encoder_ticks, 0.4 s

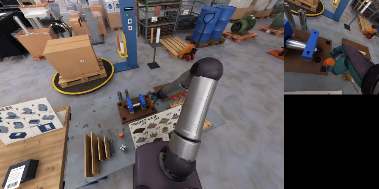R joints 23 46 21 110 36 -1 -45, 540 18 957, -15 17 -97, 99 4 -14, 26, tips 16 24 124, 24 65 125, 6 65 126, -10 42 57, -22 41 52. Torso joints 820. Base. Camera 19 149 1700, 63 -3 -77, -6 -100 0
2306,2576,2290,3295,2456,2034,1532,26,16,24,124,24,65,125,6,65,126,-10,42,57,-22,41,52,820,0,0,2048

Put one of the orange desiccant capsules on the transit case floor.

2107,2568,2215,3333,2679,1843,1692,11,17,39,121,23,58,123,6,56,123,-11,42,57,-21,41,51,820,0,0,2048
